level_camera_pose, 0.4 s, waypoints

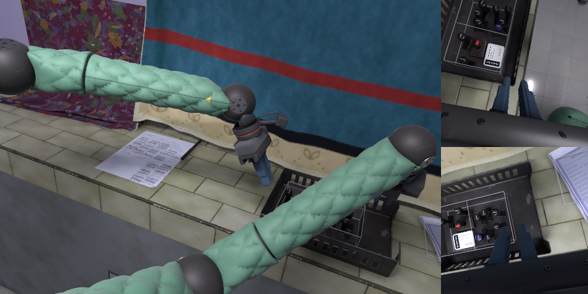R 438 510 695, 18 90 41, 92 0 -40, 16. L 163 516 748, 46 87 -20, -40 0 -92, 16. Camera 685, 4 50 86, 100 -9 0
R609628424518590541592500460016 L541629437546587480460500408016

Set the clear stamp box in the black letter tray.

R610627423518590540592500460016 L540628437545587480460500408016
